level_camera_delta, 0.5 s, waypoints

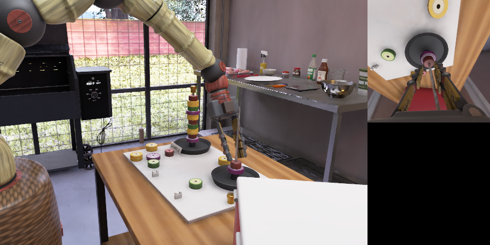R 168 376 920, 25 90 -36, 93 -11 36, 32. Camera 487, 0 29 96, 100 -1 0

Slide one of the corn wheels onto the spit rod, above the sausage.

R490500590498528510536
